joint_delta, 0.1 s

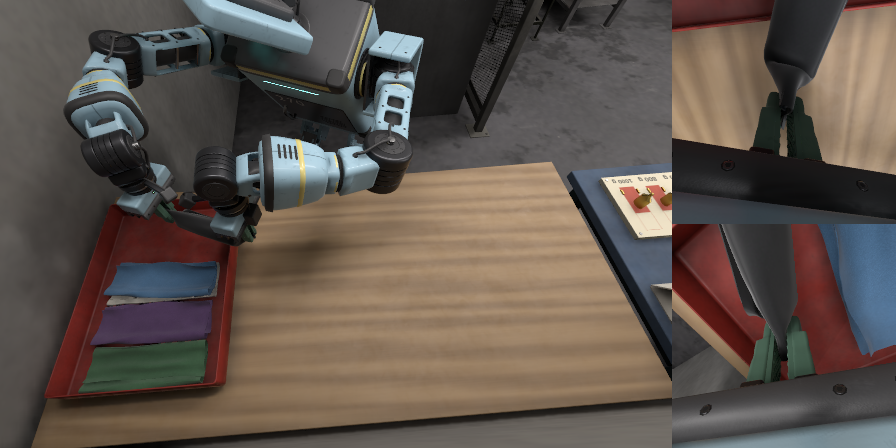R joints 145 15 -108 66 -65 89 -51, 612 -105 979, 0 0 -100, 99 14 0, 8. L joints 131 19 -82 75 -84 102 -24, 585 95 978, 0 -1 -100, -99 -14 0, 8. Torso joints 329. Base. Camera 812 431 1597, -45 -23 -86, -40 92 -4

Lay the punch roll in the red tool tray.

R501500500501500501500499 L501501500501500501500499 B500500494
